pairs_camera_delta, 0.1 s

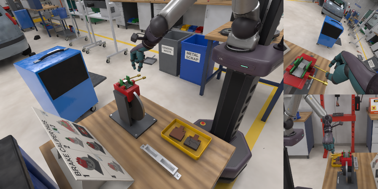R -25 -133 783, -5 86 52, -64 -42 64, 9, tips 15 30 124, 15 64 126, 6 43 74, -10 40 66, -21 39 60. Base. Camera 1450, -10 -79 -61

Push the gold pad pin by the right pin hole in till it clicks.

position x=+12 y=+17 z=+28 rotation rx=-0.6 ry=+0.0 rz=+0.9 grip=-1 thumb thumb_x=+0 thumb_y=+0 thumb_z=+0 index index_x=+0 index_y=-1 index_z=+0 middle middle_x=+0 middle_y=+0 middle_z=+0 ring ring_x=+0 ring_y=+0 ring_z=+0 little little_x=+0 little_y=+0 little_z=+0 | base forward=+0 left=+0 turn_left=+0.0
